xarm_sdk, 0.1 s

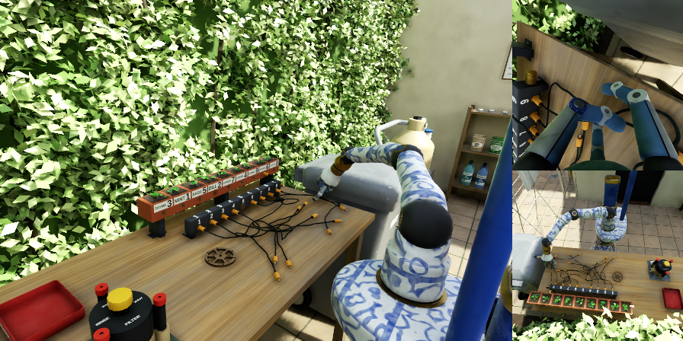R 572 -522 38, 54 -10 -84, -82 15 -55, 46, tips 0 29 102, 13 8 147, -42 24 147. Base. Camera -19 768 602, 56 -76 -32, -79 -61 4
arm.set_servo_cartesian([572.0, -521.7, 38.3, -146.8, 0.1, -100.5])
arm.set_gripper_position(274)
arm.move_thumb(0.0, 28.8, 102.1)
arm.move_index(13.3, 7.7, 146.7)
arm.move_middle(-42.2, 24.2, 146.9)
base.move(0.0, 0.0, 0.0)

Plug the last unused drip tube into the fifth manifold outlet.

arm.set_servo_cartesian([559.0, -522.7, 51.0, -146.9, 0.2, -100.4])
arm.set_gripper_position(275)
arm.move_index(13.7, 7.4, 146.6)
arm.move_middle(-42.1, 24.8, 146.8)
base.move(-0.1, 0.0, 0.0)
